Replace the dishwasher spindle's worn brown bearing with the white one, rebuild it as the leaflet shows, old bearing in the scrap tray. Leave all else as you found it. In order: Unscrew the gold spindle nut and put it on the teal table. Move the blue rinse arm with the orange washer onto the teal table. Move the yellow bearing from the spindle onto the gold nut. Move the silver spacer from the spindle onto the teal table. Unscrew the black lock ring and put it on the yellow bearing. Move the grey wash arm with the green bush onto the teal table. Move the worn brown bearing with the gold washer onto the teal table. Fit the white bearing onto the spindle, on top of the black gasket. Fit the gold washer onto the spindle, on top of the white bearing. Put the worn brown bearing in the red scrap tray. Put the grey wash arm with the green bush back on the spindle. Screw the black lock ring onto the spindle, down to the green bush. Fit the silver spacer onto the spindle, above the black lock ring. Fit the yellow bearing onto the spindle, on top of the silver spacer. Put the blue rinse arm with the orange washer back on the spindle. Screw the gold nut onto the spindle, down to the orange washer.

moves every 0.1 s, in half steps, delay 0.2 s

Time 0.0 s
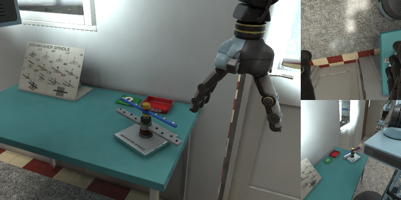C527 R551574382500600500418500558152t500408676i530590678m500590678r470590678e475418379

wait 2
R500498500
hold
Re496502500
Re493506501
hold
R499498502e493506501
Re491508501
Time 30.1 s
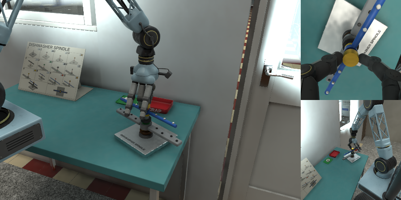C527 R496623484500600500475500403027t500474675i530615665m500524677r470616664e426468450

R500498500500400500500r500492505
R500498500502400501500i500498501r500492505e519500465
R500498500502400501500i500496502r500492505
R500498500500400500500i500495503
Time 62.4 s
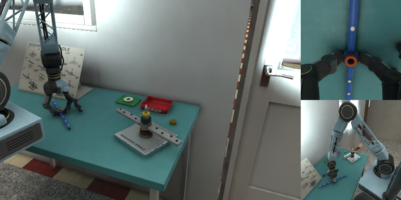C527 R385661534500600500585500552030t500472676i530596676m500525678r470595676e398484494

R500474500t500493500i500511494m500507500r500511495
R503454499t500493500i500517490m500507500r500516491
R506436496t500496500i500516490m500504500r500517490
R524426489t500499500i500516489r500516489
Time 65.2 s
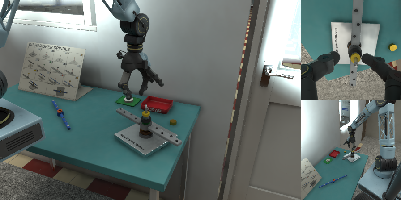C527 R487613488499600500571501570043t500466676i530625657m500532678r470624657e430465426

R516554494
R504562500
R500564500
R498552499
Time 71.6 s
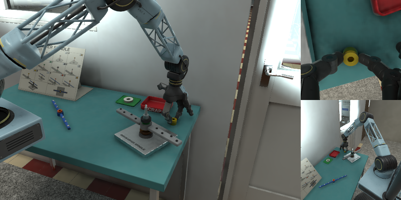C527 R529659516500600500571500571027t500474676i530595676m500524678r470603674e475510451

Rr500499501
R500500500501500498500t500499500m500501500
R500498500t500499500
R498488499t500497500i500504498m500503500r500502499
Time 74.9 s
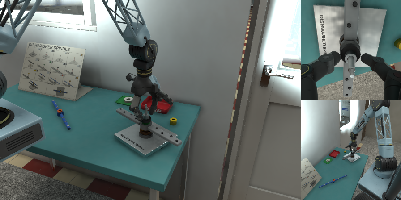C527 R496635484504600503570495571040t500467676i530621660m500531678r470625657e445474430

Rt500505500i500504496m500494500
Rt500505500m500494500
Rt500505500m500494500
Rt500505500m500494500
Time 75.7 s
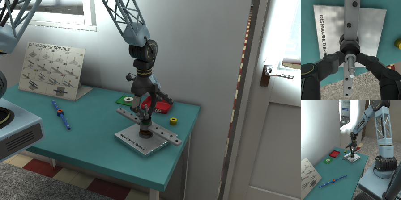C527 R496635484504600503570495571021t500476676i530620661m500520679r470625657e445474430

R501498498t500510496i500494505m500483493r500493506
Rt500511496i500492506m500483493r500492506
R500496500i500492506r500492506
R500496500i500492506r500492506
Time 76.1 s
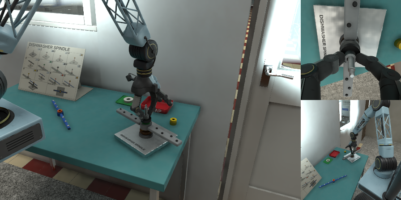C527 R496634484504600503570495571019t500477676i530617663m500519678r470618662e445474430

R500492500i500492505r500492505
R498486499m500483494r500492505
R498476499i500498501r500492505
R501460498i500496502r500492505
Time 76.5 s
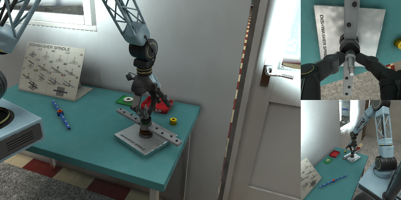C527 R496633484504600503570495571018t500477675i530607671m500519678r470608669e445474429

R501444498t500510497i500495503r500493504
R500438500e465476474
R500440500
R501456498
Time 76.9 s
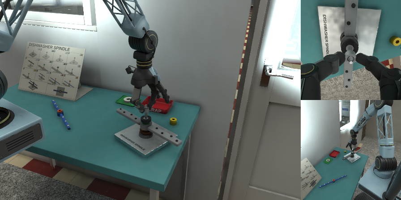C527 R496624484504600503570495571019t500477675i530602673m500519678r470600675e440470427

R500470500
R499486502
hold
hold
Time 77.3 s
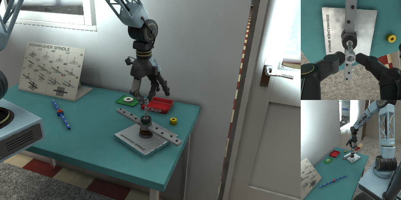C527 R496616484504600503570495571018t500477676i530600674m500519678r470599675e434467424

R500500500
hold
R503498503
R505494513
R513492531500504500500
R521496552500510500500
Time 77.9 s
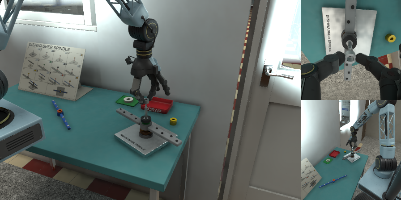C527 R496616484504600503570495571018t500477676i530600674m500519678r470599675e434467424

R528508571500516500500
R534524584500522500500
R536540589500526500500
R537552587501528498500
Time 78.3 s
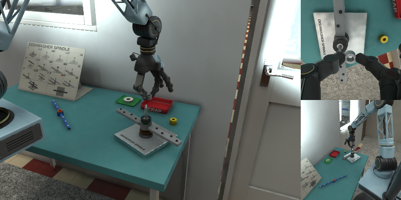C527 R500615494504600503575495566018t500477676i530600674m500519678r470599675e438470429

R533564581501530498500e553554570
R529570575501532498500
R527580568501530498500
R524588560501528498500
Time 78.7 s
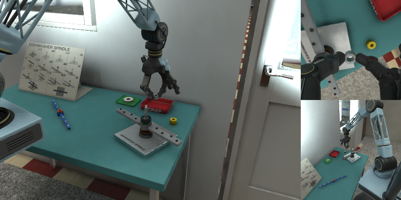C527 R507625511504600502586496551018t500477676i530600674m500519678r470599675e449480443

R519592547502524496500
R514594532502520496500
R507588518501514498500
R502576510
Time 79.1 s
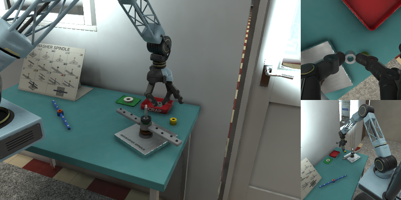C527 R512643524504600501595496532018t500477676i530600674m500519678r470599675e457493458

R502556501
R498536499
R500520500
hold
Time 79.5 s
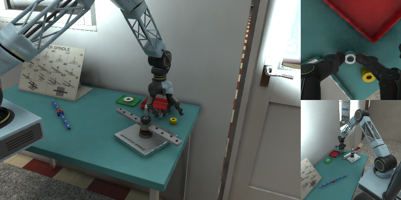C527 R513658526504600501596496526018t500477676i530600674m500519678r470599675e462503466

hold
hold
Rt500508497m500487495r500499500e504500491
Rt500503499m500496499
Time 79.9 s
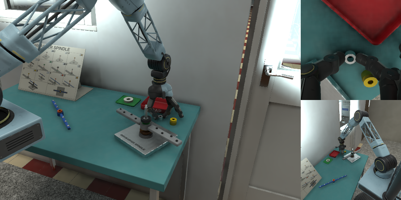C527 R513661527505600501596495526018t500477676i530600674m500519678r470599675e463504467

Rt500499500m500501500r500501500
Rr500501500
Rt500499500
R500502500499500502500t500498500m500500499
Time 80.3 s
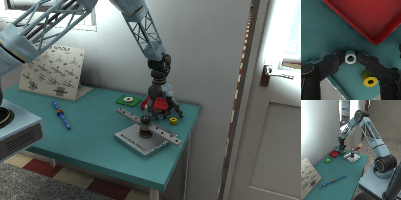C527 R513661526505600501596495526020t500477676i530600674m500520679r470598675e463504466

Rt500496500m500502499
R500498500t500491500i500508495m500508499r500508495
R500488500t500486500i500514491m500512499r500514491
R500472500502502501500t500485500i500514491m500512500r500519487
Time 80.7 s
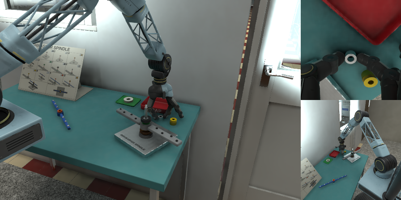C527 R513661526504600501596496526023t500476675i530600674m500522678r470599675e464505466

R501448498502512501500t500489500i500514490m500510500r500516489
R498424495499528502500t500495500i500512491r500513490
R496406489499556502500t500499500i500509492
R492400483499580502500r500504496
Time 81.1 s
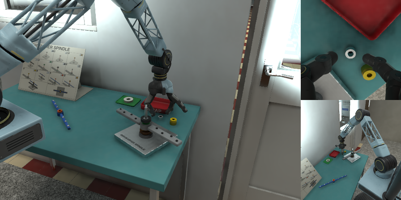C527 R513654526504600501598496521051t500461676i530617664m500535678r470618662e462502464

R490404472500596500500i500503497
R486412466499600502500r500502499e433442493
R484422461499600502500e439448489
R482430455499598502500
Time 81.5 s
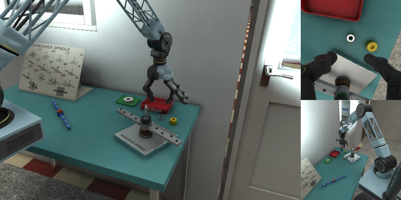C527 R512634522503600500594497465054t500460676i530620661m500537678r470624658e450489463

R480436450499598502500i500505496
R478442445499598502500
R477448438499600502500
R473456432499600502500i500501499
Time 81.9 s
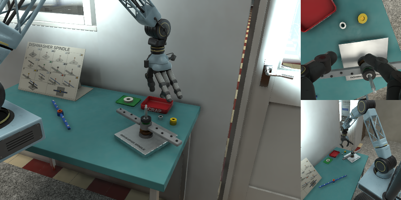C527 R508620513502600499549498413054t500460676i530623659m500537678r470625657e437478460

R468464423500598500500e448462474
R468474417500596500500e452466469
R468494417499584502500
R471514426499570502500
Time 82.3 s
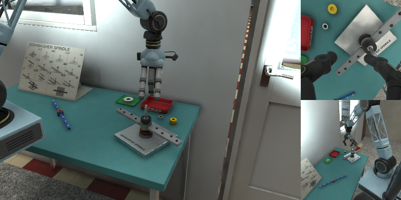C527 R502612499500600499481499402054t500460676i530625657m500537678r470625657e425470456

R478538449497548501500
R488554467498528499500
R494578484498512499500
R498590495
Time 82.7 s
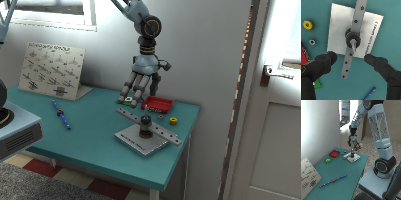C527 R497616486499600500440499420054t500460676i530625657m500537678r470625657e419467453

R498588499500500500500
R501574498
R499552497
R498532499
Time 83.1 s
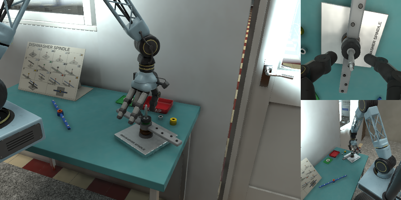C527 R496633484499600499438499422054t500460676i530625657m500537678r470625657e427473459

R499514502
hold
R500500500
hold
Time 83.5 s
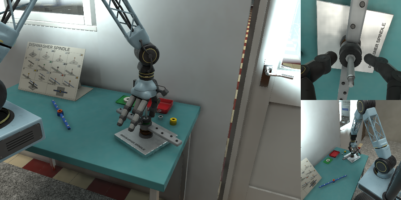C527 R496639484500600499438499422054t500460676i530625657m500537678r470625657e432476462

hold
Rt500503500m500497500
Rt500504500m500496500
R500500500500498500500t500504500m500496500
Rt500504500m500496500
Rt500504500m500496500
R500500500500498500500t500504500m500496500
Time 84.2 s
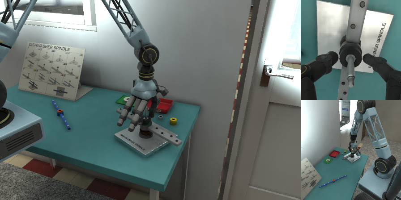C527 R496639484500600499438499421048t500463676i530625657m500534678r470625657e432476462

R500500500502488501500t500504500m500500501
R500500500502474501500t500504499i500498501m500493498r500499501e510496481
R501500498500456500500t500514496i500495504m500477493r500495504
R500500500500438500500t500523492i500493506m500463485r500493506
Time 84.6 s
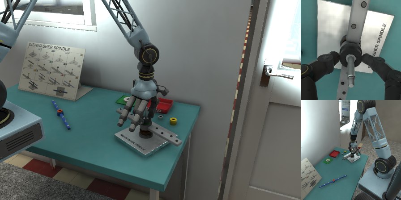C527 R496639484500600500441500419043t500466676i530625657m500532678r470625657e432476461

R499498502500416500500t500526491i500492506m500462484r500493506
R500498500500398500500t500527491i500492506m500461483r500492506e523496456
R500498500500390500500t500526491i500492506r500492506
R500498500502388501500i500492505r500492506
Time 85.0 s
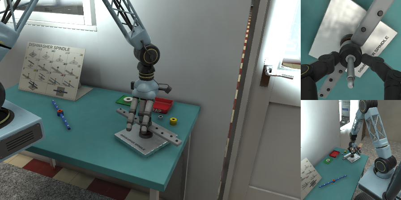C527 R496639484500600500479500402038t500468675i530618662m500529677r470619662e435476457

R500498500502388501500i500492505r500492505
R498498499502388501500i500492505r500492505
R498498499502388501500i500492505e528502451
R498498499500390500500i500492505r500493504
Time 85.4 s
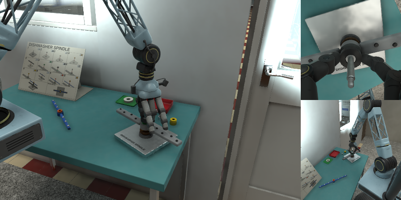C527 R496639484500600500554500416038t500468675i530608669m500529677r470610669e440475448

R501498498500390500500i500492504
R501498498500390500500e528508449
R501498498501388503500i500496502r500497502
R501498498501388503500
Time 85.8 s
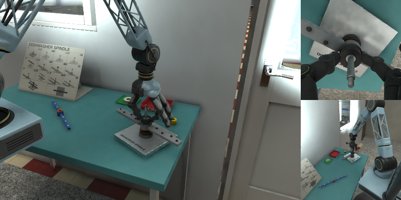C527 R496639484501600500598499480038t500468675i530599674m500529677r470602673e445476439

R501498498500390500500
R501498498500390500500i500498500r500500499
R501498498499392502500e531518448
R503498499499394502500
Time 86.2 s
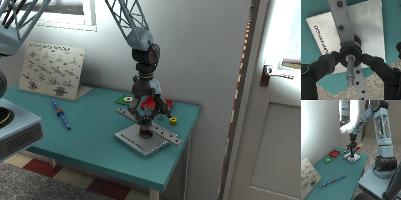C527 R496639484500600500583500556038t500468675i530596676m500529677r470599675e451478429

R503498499502394501500r500497501
R503498499500394500500
R503500499500394500500e533526449
R502500501500394500500
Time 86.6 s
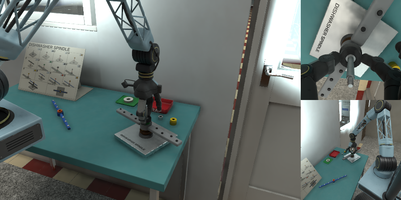C527 R496639484500600500522500598038t500468675i530594676m500529677r470599674e457482420

R502498501500396500500
R502498501500398500500
R502498501500400500500e531536452
R502498501500400500500
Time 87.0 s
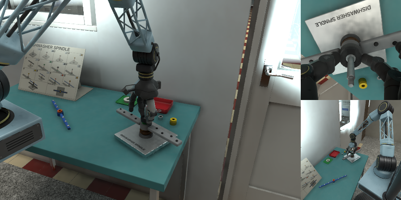C527 R496639484500600500449500586038t500468675i530594676m500529677r470596676e463487410

R502498501500400500500
R501500503500400500500e528540460
R501500503500408500500
R501498503500442500500
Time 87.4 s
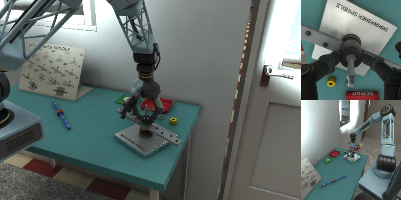C527 R496639484500600500405500531038t500469675i530594676m500529677r470596676e468494400

hold
hold
hold
Rt500513496m500479493
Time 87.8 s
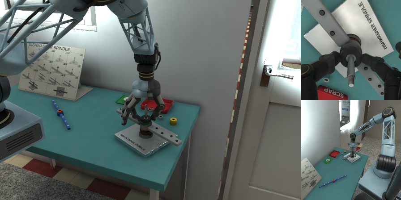C527 R496638484500600500401500488038t500469675i530594676m500530677r470596676e472499395

Rt500499500m500499500
R499500502m500501500
R497500501500508500500t500499500
R497500501500540500500t500499500m500499500e491486516
R497500501500574500500t500499500i500502499m500500499r500502499
R497500501500594500500t500497500i500504498m500502500r500504498
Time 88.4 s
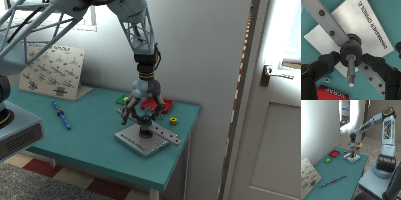C527 R496638484500600500400500492042t500467675i530594676m500532678r470596676e472499395

R500500500500600500500t500497500m500502500e476466542
R500500500500600500500t500497500m500502500
R501500498500600500500t500499500i500504498r500504498
R498500499499602502500i500515492m500501500r500513492e472470545
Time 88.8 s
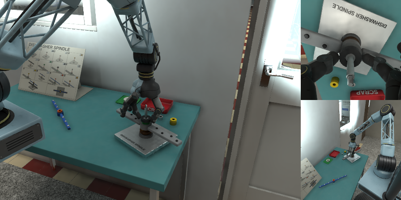C527 R496638484500600500416500555047t500464676i530597674m500534678r470599674e467492403

R497498501499604502500i500517491r500519488
R500498500500604500500i500520487r500519488e472474545
R500498500498604499500i500514490r500513490
R500500500500604500500i500509493r500507494
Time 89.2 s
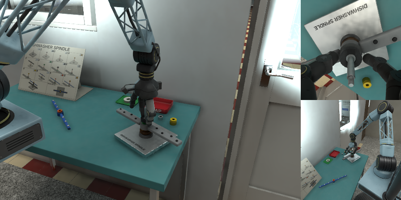C527 R496639484500600500474500597048t500463676i530612667m500535678r470613666e462486412

R500500500500604500500i500505496r500504496
R500500500500604500500i500502498e473482543
R500498500500606500500r500502499
R500500500500608500500
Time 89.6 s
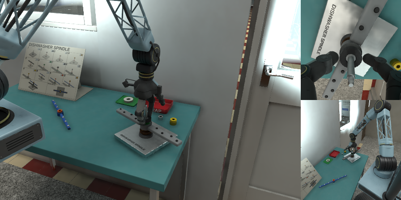C527 R496639484500600500546500589048t500463676i530624658m500535678r470623658e456481422

R498498499498610499500i500503497e471486547
R500498500498610499500
R500500500500610500500
R500500500500610500500
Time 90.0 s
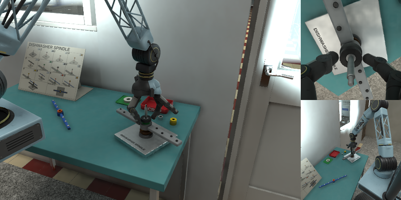C527 R496639484500600500592500540048t500463676i530622660m500535678r470625656e450478431

R497500501500610500500
R500500500498610499500
R500500500498608499500e476496540
R500498500500608500500
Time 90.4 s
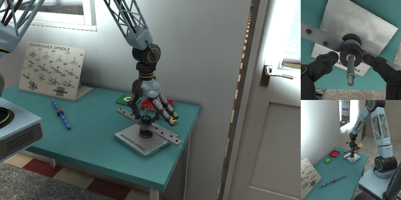C527 R496639484500600500589500454048t500463676i530622659m500535678r470625657e444476440

R501498498500610500500
R500500500498610499500
R499500502498610499500
R500500500498610499500e476500542
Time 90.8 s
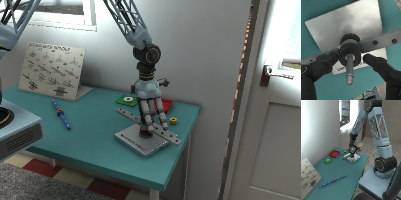C527 R496638484499600501540501408048t500463676i530622659m500535678r470625657e440475448

R501500498498610499500
R500500500498602499500
R499500502501566498500
hold
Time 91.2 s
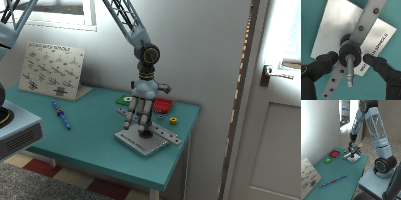C527 R496638484500600500463500407048t500463676i530622659m500535678r470625657e435475457

R502500496500502500500
hold
R499500502
Rt500503500i500502498m500497500
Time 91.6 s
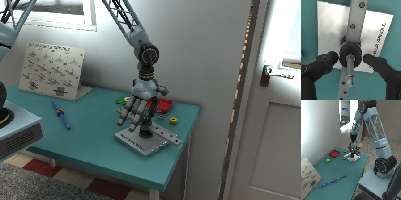C527 R496638484500600500438500422048t500463676i530622659m500535678r470625657e432476460

Rt500504500m500496500
Rt500504500
Rt500504500m500496500
R500500500500498500500t500504499m500494499
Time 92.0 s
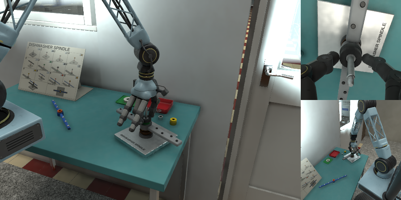C527 R496638484500600500438500422045t500465676i530622660m500533678r470625657e432476460

Rt500514496i500500499m500479493r500497503
R500500500500476500500t500523492i500496503m500465486r500493506
R500500500500434500500t500526491i500493505m500462484r500491508
R500498500500402500500t500526491i500494505m500461484r500492507
R500498500500390500500i500496503r500492506e524496454
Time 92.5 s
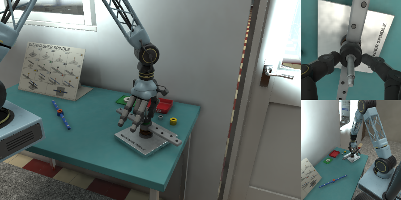C527 R496639484500600500443500418039t500468675i530618663m500530677r470622659e433476460

R500498500500390500500i500498501r500492506
R498498499500390500500i500498501r500494504
R498498499500390500500i500498501r500494504
R498498499502390501500i500496503r500497502e528500451
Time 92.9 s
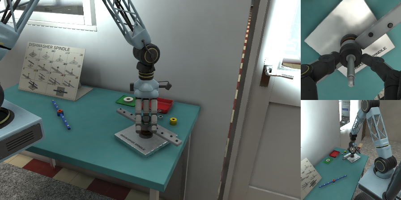C527 R496639484500600500512500401038t500468675i530610669m500529677r470612667e437475452

R498498499501390503500i500495503r500497502
R501498498501390503500
R501500498500390500500i500500499e528506451
R499500497502390501500i500499500
